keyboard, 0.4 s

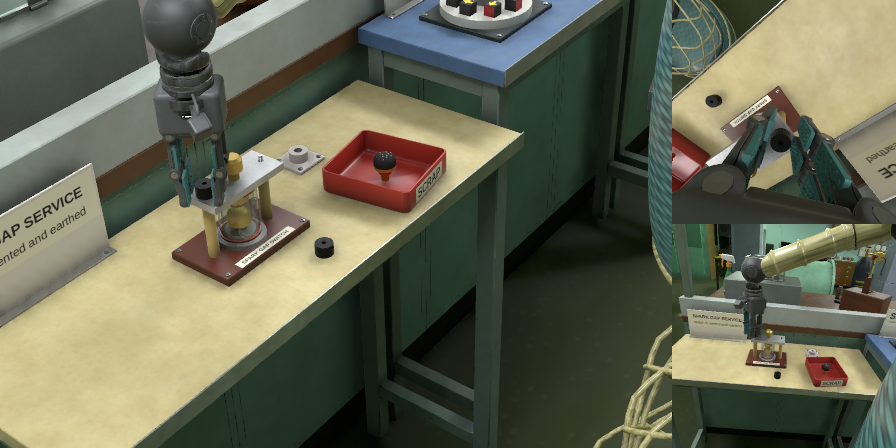R -217 782 1211, -1 100 0, -100 -1 3, 30. Base. Camera 918, -3 58 82, 100 6 0

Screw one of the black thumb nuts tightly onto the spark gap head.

> d10 w5 q46
